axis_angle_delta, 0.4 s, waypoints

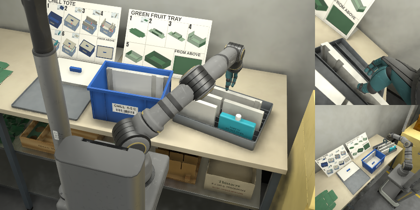R 567 -254 1014, -17 4 -98, 96 -22 -18, 35, tips 13 16 105, 17 64 105, 3 63 105. Base. Camera -670 -269 1885, 75 19 -63, 27 -96 2

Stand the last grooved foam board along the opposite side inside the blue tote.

position: -0.1 0.0 -3.3; rotation: -0.62 -0.78 -0.10 0.2; gripper: 3.6; thumb: 0.0 0.0 0.0; index: 0.0 0.0 0.0; middle: 0.0 0.0 0.0
